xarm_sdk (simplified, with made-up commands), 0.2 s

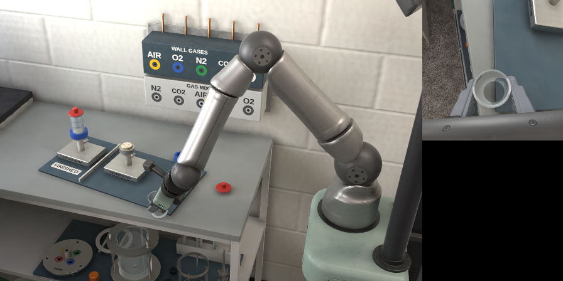R 576 39 904, 52 -33 -79, -14 -94 30, 41. Base. Camera 130 1151 1890, 21 -81 -54, -97 -25 1
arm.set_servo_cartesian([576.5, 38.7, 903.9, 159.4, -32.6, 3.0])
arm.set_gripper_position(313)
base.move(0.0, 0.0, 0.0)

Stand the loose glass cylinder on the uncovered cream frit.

arm.set_servo_cartesian([586.8, 26.6, 924.2, 160.5, -33.3, 1.3])
arm.set_gripper_position(236)
base.move(0.0, 0.1, 0.0)
